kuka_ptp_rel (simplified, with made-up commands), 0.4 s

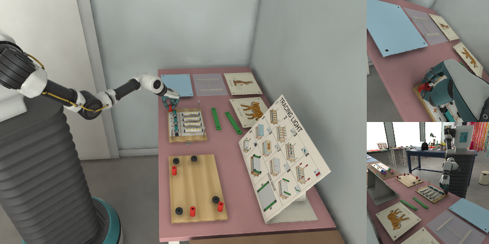R joints 35 -6 59 -12 -56 16, 642 -179 43, 4 5 -100, 98 -17 3, 11, tips 15 32 124, 23 58 125, 6 57 125, -10 43 56, -22 42 51. Torso joints 448. Base. Camera -157 -1098 906, 55 56 -62, 72 -69 1

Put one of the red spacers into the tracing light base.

PTP_REL {A1 -0.05, A2 -0.21, A3 2.10, A4 0.03, A5 -2.02, A6 -0.40}
GRIP(27.7)
SET_thumb({thumb_x -1.2, thumb_y -17.4, thumb_z 2.2})
SET_index({index_x 1.4, index_y 17.5, index_z 2.4})
SET_middle({middle_x 0.0, middle_y 15.0, middle_z 1.7})
SET_ring({ring_x 0.1, ring_y -1.3, ring_z 2.2})
SET_little({little_x -0.4, little_y -1.0, little_z 1.0})
